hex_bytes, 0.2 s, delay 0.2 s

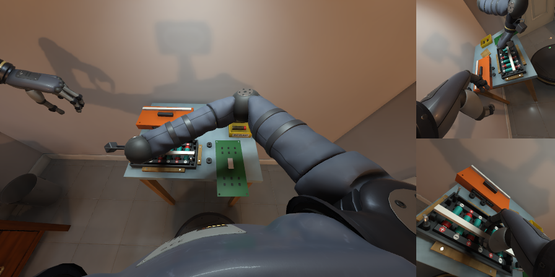R -187 508 286, -1 100 -1, 5 1 100, 9, tips 15 35 124, 24 59 125, 6 59 125, -10 43 56, -22 42 51. L -475 331 354, 0 100 1, -95 0 -31, 38, tips 15 -21 124, 23 -73 126, 6 -73 125, -10 -40 66, -21 -39 60. Base. Head -14 55. Camera 564, 0 82 57, 100 0 0

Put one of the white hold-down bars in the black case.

7F77F584780081B800FFF8008008008008008008008008008008008008008008008008008008008008009A6800800800800800800800800800800800800800800800800800800800800
